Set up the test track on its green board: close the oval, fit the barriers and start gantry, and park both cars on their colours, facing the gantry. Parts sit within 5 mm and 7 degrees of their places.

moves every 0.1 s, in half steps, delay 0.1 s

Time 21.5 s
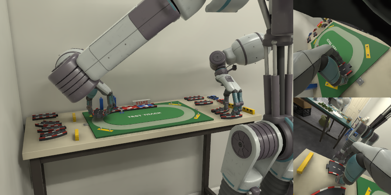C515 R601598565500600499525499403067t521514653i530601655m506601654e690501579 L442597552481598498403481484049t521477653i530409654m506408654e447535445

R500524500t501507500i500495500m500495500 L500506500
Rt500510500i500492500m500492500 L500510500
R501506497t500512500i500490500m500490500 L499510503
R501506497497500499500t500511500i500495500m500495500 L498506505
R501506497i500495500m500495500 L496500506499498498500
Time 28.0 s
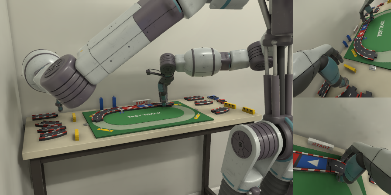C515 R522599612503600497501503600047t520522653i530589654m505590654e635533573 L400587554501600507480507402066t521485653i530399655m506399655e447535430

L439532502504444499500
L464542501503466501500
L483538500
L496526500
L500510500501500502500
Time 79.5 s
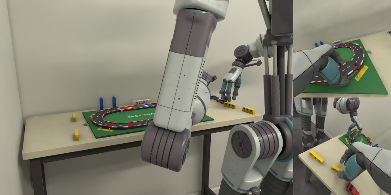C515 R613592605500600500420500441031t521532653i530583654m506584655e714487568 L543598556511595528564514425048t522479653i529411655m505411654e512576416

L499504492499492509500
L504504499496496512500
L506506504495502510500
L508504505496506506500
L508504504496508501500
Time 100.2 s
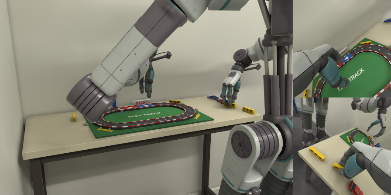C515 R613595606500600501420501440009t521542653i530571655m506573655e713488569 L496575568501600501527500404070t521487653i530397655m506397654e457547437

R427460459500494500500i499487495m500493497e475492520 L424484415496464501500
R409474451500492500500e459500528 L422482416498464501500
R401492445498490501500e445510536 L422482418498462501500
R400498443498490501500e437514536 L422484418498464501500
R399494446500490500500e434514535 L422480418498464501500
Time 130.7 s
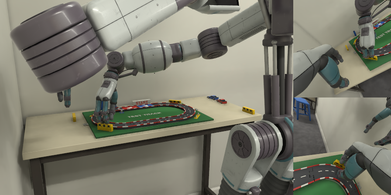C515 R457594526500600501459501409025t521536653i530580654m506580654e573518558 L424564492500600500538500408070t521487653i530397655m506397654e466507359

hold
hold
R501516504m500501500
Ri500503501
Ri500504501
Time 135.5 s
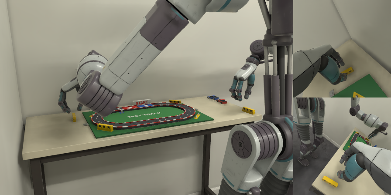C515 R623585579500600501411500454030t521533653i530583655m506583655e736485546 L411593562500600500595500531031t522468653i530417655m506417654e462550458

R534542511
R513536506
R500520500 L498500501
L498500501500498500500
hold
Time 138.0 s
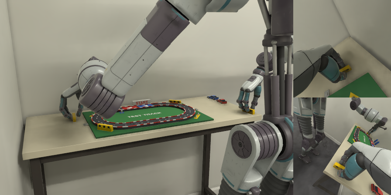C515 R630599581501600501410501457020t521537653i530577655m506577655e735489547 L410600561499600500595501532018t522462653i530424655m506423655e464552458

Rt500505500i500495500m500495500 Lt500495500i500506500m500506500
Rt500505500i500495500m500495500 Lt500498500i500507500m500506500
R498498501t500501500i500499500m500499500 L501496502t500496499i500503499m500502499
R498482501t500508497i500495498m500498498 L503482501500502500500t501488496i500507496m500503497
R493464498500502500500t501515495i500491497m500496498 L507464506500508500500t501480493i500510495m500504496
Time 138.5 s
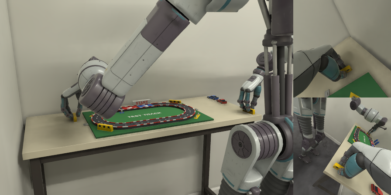C515 R630599581501600501410501457012t521541654i530573655m506572655e735488546 L411600562499600500595501532011t522460654i530430655m506429655e464552458

R469450492500512500500t502520493i500488495m501494497 L526450518500528500500t501480493i499512495m501506497
R440450482500522500500 L552448532500550500500e476482475
R412462475500530500500i499488495m500493497 L572460544500566500500e475480467
R398476472500536500500i499488496m500493497 L576472549500572500500t502482494e475480469
R389486471498538501500 L573494547499570498500e481486473
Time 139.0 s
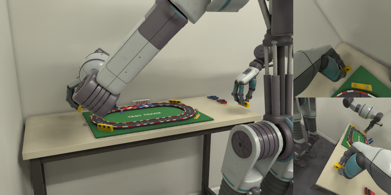C515 R616588578501600501404501472009t521543653i530572654m506572654e733488549 L422589569498600500600501496009t522458653i529429654m506428654e459548452

R389490471501538502500 L562510541499560498500e487490477
R388490469501538502500 L540524528501538497500
R390488469501540502500 L518528513503518497500
R389490467501540502500 L505524502
R388490469503540501500 L500510500
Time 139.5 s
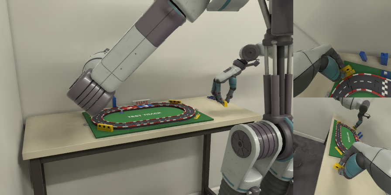C515 R588585570501600499400501506009t522543653i530572655m506572654e720500558 L433593575500600499592500460009t522458653i529429654m506428654e458547449

R389494471503538501500
R396502473503538501500
R412516475503532501500e419586511
R431530481502524499500
R460538489502514499500
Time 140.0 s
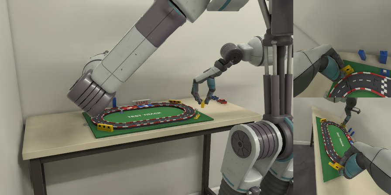C515 R563586564500600500407500536009t522543653i530572655m506572654e700521562 L433593575500600500592500461009t522458653i529429654m506428654e458547449

R483536496
R499524498
hold
hold
hold
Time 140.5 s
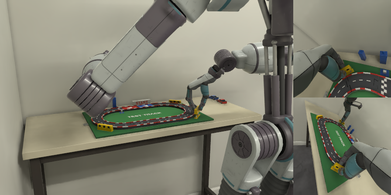C515 R559592563501600500408500540009t522543653i530572655m506572654e698525561 L433593576500600500592500461009t522458653i529429654m506428654e458547449

hold
hold
hold
L501508497502498506500
L502516495506494511500
L505520496505490509500
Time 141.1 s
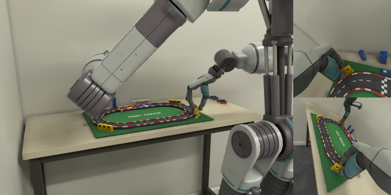C515 R559592563501600500408500540009t522543653i530572655m506572654e698525561 L433594575498600501592503461009t522458653i529429654m506428654e459548448

L502514499503490503500
L501508502500506500500
L500508500498520501500
L499506498500512500500
L499506498500496500500
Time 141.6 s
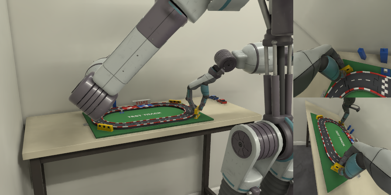C515 R559592563501600500408500540009t522543653i530572655m506572654e698525561 L433597575495600503591506458009t522458653i529429654m506429654e459549446

L500504500500490500500
L500504500
hold
hold
R500510500501502504500 L500500500t501486496i500510497m500504498
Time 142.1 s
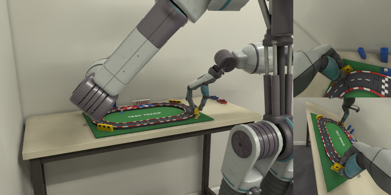C515 R559592563501600500408500540009t522543653i530572655m506572654e698525561 L433598575495600503592506462009t522458653i529429654m506429654e460550447

R500518500503502507500 L500498500t500495499i500503499m500502499
R501520497503508507500 Lt500501500i500500499m500499500
R500512500501510504500 Li500499500
R499510498500494500500 Lt500501500m500499500
R500508500500478500500 L500496500i500499500
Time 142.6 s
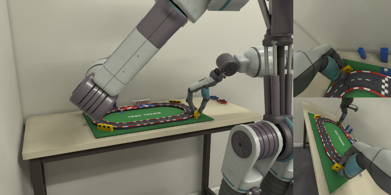C515 R559595562497600502410496544009t521543653i530571655m506572654e700528558 L433597575495600503592506462013t522460653i529427655m506427655e460550447

R501508502500486500500 L502482499t500502500i500497500m500497500
R500508500500506500500 L506468498499500498500t500506500i500492500m500493500
L521472492496502495500e491490499
R499502498500506500500 L533490490495504493500t500503500e495494498
R500502500 L526508490496502495500
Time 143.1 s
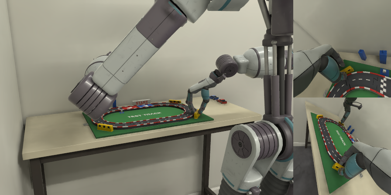C515 R559597562497600502409496540009t521543653i530572655m506572654e700528558 L436593574497600501592503461025t522466653i529420655m506420655e459548447

L511520496t500499500
L502522499499500498500
L501524502i501500500
L500518500
L502518499
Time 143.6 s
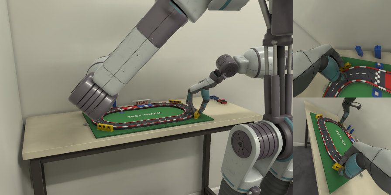C515 R559597562497600502409496541009t521543653i530572655m506572654e700528558 L438595573498600501592502461024t522465653i529421654m506420654e460549446

Li501498501m499499500
Lm499498500
hold
Li500497501
hold
Lm500499501
Li501497501
Rt501509498i500493498m500496499 L503508501i501496501
R500500500t500501500i500499500m500499500 L503490501
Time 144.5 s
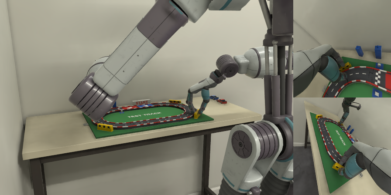C515 R559597562497600502409496541009t521543653i530572655m506572654e700528558 L438595573498600502592503461025t522465653i530420654m505419654e460549446

R500498500t500499500i500501500m500501500 L501468504499512498500t500504500i501493501m501496500
L498444511503532501500t500505500i500493501m501495500
Rt500500499i500501500m500501500 L497442514507550502500i499497500m500496500
Ri500501500m500501500 L498460518508564504500i499500499e448442453
R500490500t500496500i500506500m500505500 L498480518510570505500t500501500e447438449
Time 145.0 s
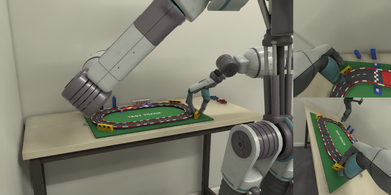C515 R559596562497600502409496541013t521540653i530573655m506574655e700528558 L438586575498600504580504440036t521469653i530413655m506413655e452541441

R502474499t500493500i500508499m500507499 L497488520511574507500
R513470495499500498500t500495501i500506500m500506500 L499494520509574507500
R527482488498500494500t500498500m500503500e518476504 L499492520510574509500
R530500484e517482500 L501490519510572509500
R520516490499500496500 L501492519511570511500
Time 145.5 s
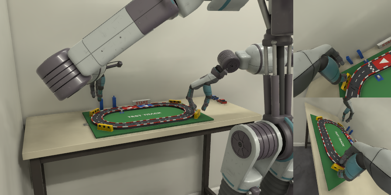C515 R563591561499600501409498541026t521535653i530581655m506581654e703524558 L438583581495599513528514405036t521470653i530413654m506413655e440525434

R507522495 L498494518509568512500
R500520500 L496492518509564512500e465436520
R500522500 L496492517507558512500e474450527
R502520499 L497496516505556513500e488476530
R504520499 L500494517505558513500
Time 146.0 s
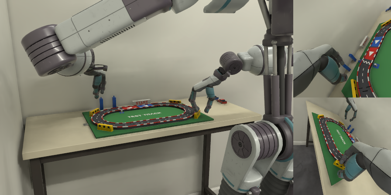C515 R564594560498600501409498541025t521535653i530579654m506581654e703524557 L437580585492597522472519406036t521470653i530413654m506413655e433513439

L499492520506562515500
Ri500503501 L500490522505566519500
L500490523507570523500
L500488523505570526500
Ri501504501 L500490523503568526500
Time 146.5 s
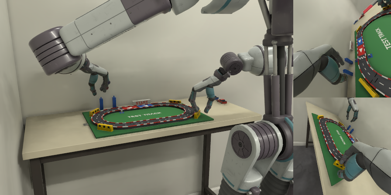C515 R564594560498600501409497541025t521535653i529579654m506581654e704525557 L437578590491594532424514437036t521470653i530413654m506413655e436517452

L500488522502568529500
Ri501504502 L500492522502568529500
Rm500500501 L500494522503566531500
Ri501505502 L499506520500560530500e507484566
L498524518500550528500e508488555
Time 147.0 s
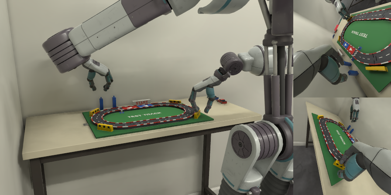C515 R564594560498600501409497541025t521535653i530579654m506581655e704525557 L437576596490590542401493491036t521470653i530413654m506413655e438515469

L498536511500536522500e511498541
L500540506500518511500e510506522
L499526503e508506510
Ri500506502 L497516499498500501500e503504503
hold
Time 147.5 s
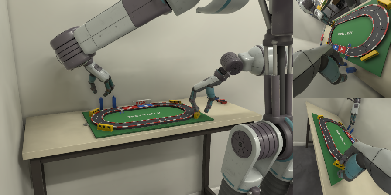C515 R564594560498600501409497541025t521535653i530579654m506581655e704524557 L437584598489589544402482512036t521470653i530413654m506413655e440516474

Ri500507502
Rm500501500
hold
Ri501507502
hold
Ri501508502
hold
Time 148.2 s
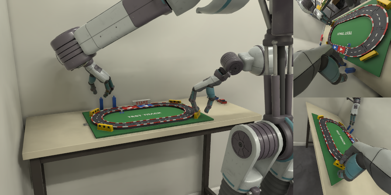C515 R564594560497600501409497541025t521535653i530580655m506581655e704524557 L437583598488589544403481512036t521470653i530413654m506413655e440516475

hold
Rm500499500
L499502503
Ri501509502
L500504504
hold
L499502503
Ri500509501
hold
R502522499
R502526499m500501500
R502528499
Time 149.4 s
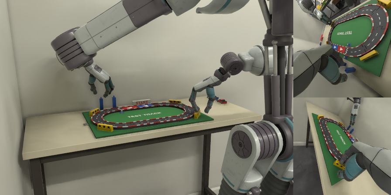C515 R564594560498600501409497541025t521535653i530580654m506580654e704524557 L437583598488589544403481512036t521470653i530413654m506413655e440516475

R502526499498500494500i501509503
hold
Ri501510503m500502501
hold
Rm500501501
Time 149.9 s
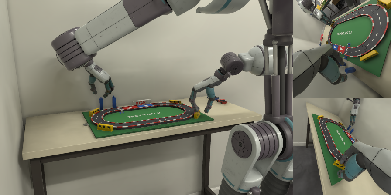C515 R564594560497600501409497541025t521535653i530580654m506581654e704524557 L437584598488589544403481512036t521470653i530413654m506413655e440516475

hold
Ri501511503
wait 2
R502532499i501511503
R501536497m500501501
hold
Ri501512503m500502501
Ri501513503
R504536499m500503501
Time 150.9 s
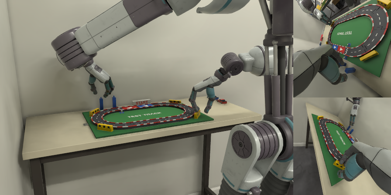C515 R564594560496600501409496541024t521535653i530579654m506580654e704525557 L437584598488589544403481512036t521470653i530413654m506413655e440516475

hold
Ri501514504m500503502
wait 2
Ri501515503m500503501
hold
Ri501516502
R501528497 L497510503
R501512497 L497524503
R503488507499506492500 L497536503
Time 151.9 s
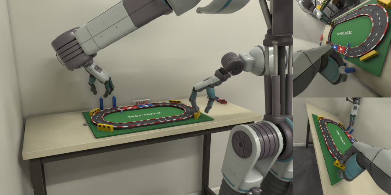C515 R565594560497600501409497541028t521535653i530583655m506583655e705524557 L437585598488589544403481512036t521470653i530413654m506413655e441517475

R507458525500516494500 L497540503
R517446551501532497500t500496500i500502499m500502499 L498538501
R529460577502552499500t500493500i499496498m500505499 L499540498499500498500
R539486592500564500500t500491500i499497498m500507499e507506489 L500536496t500496500i500503500m500504500
R540496600501570502500e499512492 L502522499t500493500i500506500m500508500
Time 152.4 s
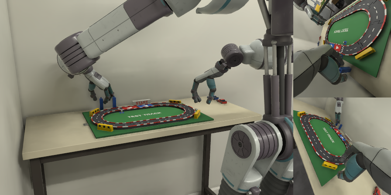C515 R570585574499600502427498568040t521529653i530591655m506588655e706524556 L436594598489589544402482512035t521469653i530414654m506414655e443520477

R539502605503570501500e491516493 L500510500t500490500i500509500m500510500
R539506603503570501500e483524494 Lt500494500i500510500m500506499
R539504603503570501500e476526498 L501506497t500496500i500505500m500506499
R540504602503570501500e468528501 Lt500499500m500501500
R539504603503570501500e462528506 Lt500494498i500502499m500502499
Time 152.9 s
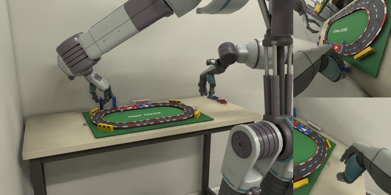C515 R580584600497600503479497598045t521526653i530591655m506591655e702528556 L437595598489589544402482512015t522460653i530425655m506425654e443520477

R539502605505572502500e454526509 Lt500499500i500501500m500501500
R539504605503572503500 Lt500498500i500501500
R539504603503570503500 Lt501490497i500506498m500504499
R539504605501570502500 L499496498t502481494i500512496m500506498
R539504603501570502500e434520523 L501480497t501482494m501507497
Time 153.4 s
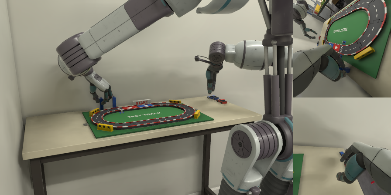C515 R590584627496600506539496592045t521526653i530591655m506591655e690535558 L437595598489589544402482512006t523454652i530430653m505425655e444520477

R537504604503570503500e430514524 L515462490t500486495m501509496
R537510599503568503500e427512523 L539454473498496501500t499493498i500501500m501508497
R533520588501560504500e430514520 L562456453499494503500t499496499i500499501m500505498
R528534569501548502500e439514514 L578466441499494503500
R519542544503532501500e455514506 L587478435498494501500t498495498
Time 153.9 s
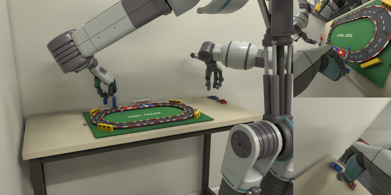C515 R599588649496600507581499559045t521526653i530591655m506591655e674538564 L447584590486589543402480509006t523454652i530431653m505425655e438517465

R509540524504516499500 L589480437500494500500t498497499i500499500m501505498
R504530509502506499500 L583490441500494500500t498499499i500498500m501504498
R500520500 L574508447498496501500t498500500i500497501
L552520461i500499500m500505498e495496470
L527530481499498498500t499495498i500502499
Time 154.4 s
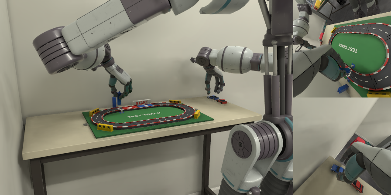C515 R600593653496600508585499552045t521526653i530591655m506591655e670539563 L466583577482589542402478505009t522457653i530429654m506426654e435515451

L507528495t499493498
Lt499493498i500502499m501505498
Lt499491498i499503500m501506498
Li499503499
L501502497t499491497m500507497
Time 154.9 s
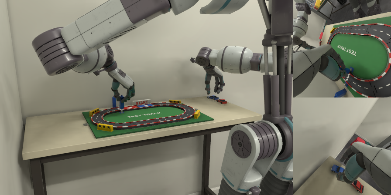C515 R600593653496600509585498552045t521526653i530591655m506591655e670539563 L467586576483589542402479504006t522455653i529432653m506425655e435516450

Lt498493498i500502500m500506498
Lt498498499i500498501m500505498
Lt498500500m501504499
Lt498500500i500497501
hold
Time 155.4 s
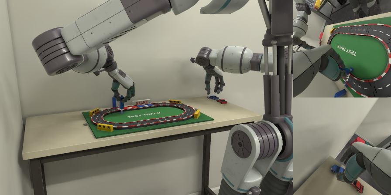C515 R600593653496600509585498552045t521526653i530591655m506591655e670539563 L467587576483589542402479504009t522457653i529430654m506426655e435516450

Lm500503499
Lt499498499i500499500
Lt499499499m500502499
R500502500 L502500499t500499500i500499500
Lt500498500
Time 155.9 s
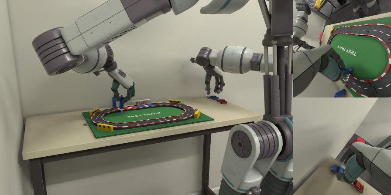C515 R600594653496600509585498552045t521526653i530591655m506591655e670539563 L467587576483589542402479504011t521458653i529428654m506426655e435516450

R500502500 Lt500495499i500501500m500503499
L499500498
Lt500496499
Lt499498499
Lt499499500i500499500m500502499
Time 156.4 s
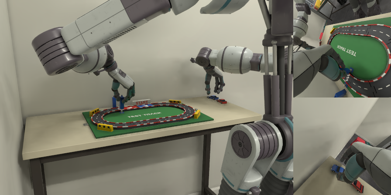C515 R600594653496600509585498552045t521526653i530591655m506591655e670539563 L467587576483589542402479504009t522457653i529429654m505426655e435516450

L500500500500498500500
L500500500499494498500t499499500i500498500
L500500500499492498500
L500502500499492496500
L500502500499494498500
